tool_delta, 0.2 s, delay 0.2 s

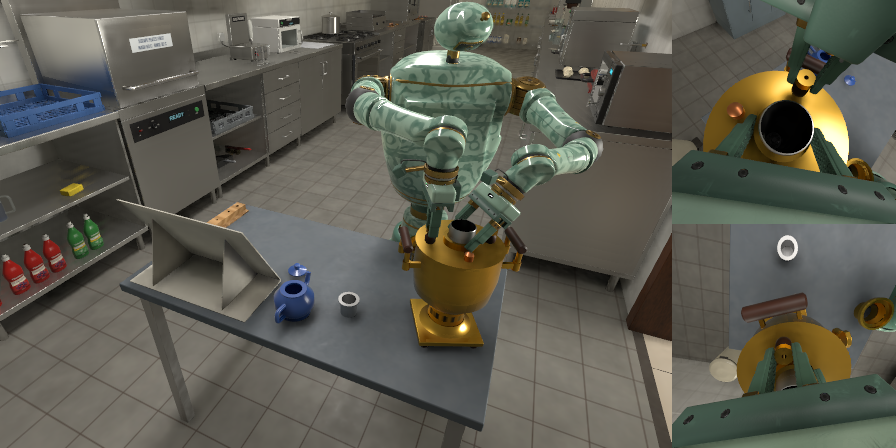R 220 476 759, 0 100 0, 1 0 100, 23. L 292 497 760, -62 77 -13, -21 0 98, 74. Base. Camera 788, 0 52 85, 100 0 0

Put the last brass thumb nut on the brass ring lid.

R500500498501500500511 L500501499499500501490 B500500500
